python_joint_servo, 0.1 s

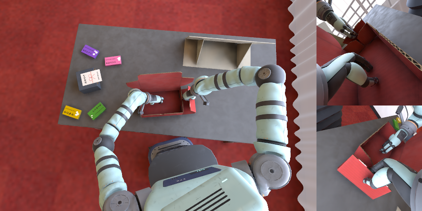R joints 88 45 -123 97 100 -27 -5, 405 -167 847, -9 -34 -94, 22 91 -35, 0, tips 13 34 103, 17 43 105, 3 44 105. L joints 48 24 -62 65 103 -59 -45, 448 28 795, 0 0 -100, 3 100 0, 27, tips 13 -20 105, 18 -59 105, 4 -59 105. Torso joints 333. Base. Camera 199 66 1886, 21 -4 -98, -27 -96 -2
right.servo_j([1.538, 0.787, -2.152, 1.697, 1.740, -0.468, -0.080])
right.gripper.move(0.000)
right.move_thumb(0.013, 0.034, 0.103)
right.move_index(0.017, 0.043, 0.105)
right.move_middle(0.003, 0.044, 0.105)
left.servo_j([0.836, 0.422, -1.084, 1.138, 1.794, -1.036, -0.779])
left.gripper.move(0.027)
left.move_thumb(0.013, -0.020, 0.105)
left.move_index(0.018, -0.059, 0.105)
left.move_middle(0.004, -0.059, 0.105)
torso.move(0.333)
base.move(0.000, 0.000, 0.000)

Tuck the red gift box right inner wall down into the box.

right.servo_j([1.558, 0.785, -2.149, 1.702, 1.767, -0.496, -0.077])
right.move_thumb(0.019, 0.066, 0.083)
right.move_index(0.015, 0.021, 0.091)
right.move_middle(0.004, 0.030, 0.097)
left.servo_j([0.827, 0.403, -1.082, 1.102, 1.795, -1.029, -0.815])
left.gripper.move(0.012)
left.move_thumb(0.012, -0.026, 0.104)
left.move_index(0.019, -0.062, 0.106)
